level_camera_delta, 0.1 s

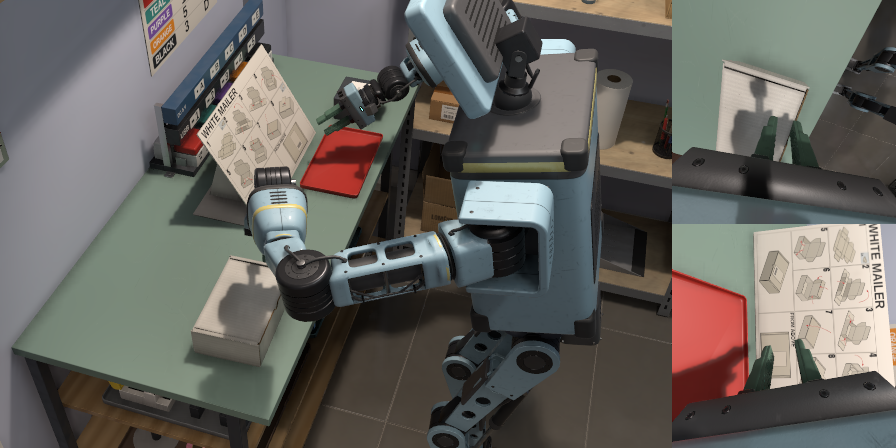R -21 1315 1795, -84 50 -20, -50 -86 -2, 30. L -130 1299 1292, -5 100 0, 98 5 -20, 20. Base. Camera 1447, 0 68 73, 100 -1 0

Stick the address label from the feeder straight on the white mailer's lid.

R513503513498496507500 L500501500500500500500 B500500500
